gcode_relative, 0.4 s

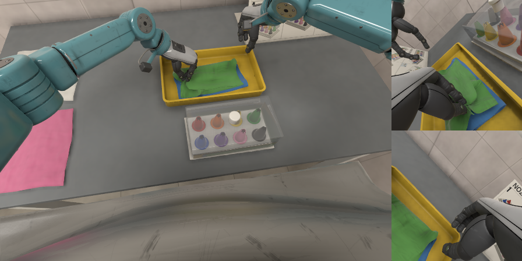R 567 -229 132, -1 0 -100, 100 7 -1, 35, tips 15 22 125, 21 72 126, 4 72 125. L 538 -40 44, 0 -2 -100, -6 100 -2, 0, tips 15 -38 125, 22 -50 126, 2 -47 125. Base. Head -9 66. Camera 118 -9 545, 40 -6 -91, -15 -99 0

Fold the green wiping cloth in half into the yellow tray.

T1 G91 G1 X-10.4 Y12.3 Z-2.1 A-0.4 B0.5 C12.5 S80.7
T1 M100 (thumb) -0.1 -21.5 0.1
T1 M100 (index) 0.0 22.3 0.1
T1 M100 (middle) 0.0 22.3 0.1
